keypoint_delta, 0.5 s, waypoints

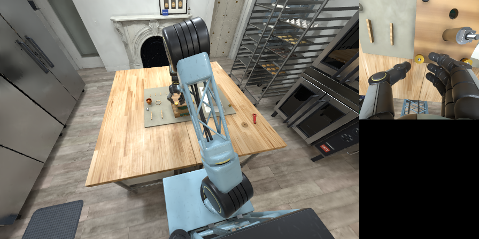R -24 678 757, 0 100 0, 96 0 28, 41, tips 0 -33 176, 30 31 178, 0 31 178, -30 30 178. Base. Camera 1791, 0 77 64, 100 0 0

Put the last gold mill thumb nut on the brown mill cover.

R543391513507500495494501504t500500500i500500500m500499500r500500500 B500500500
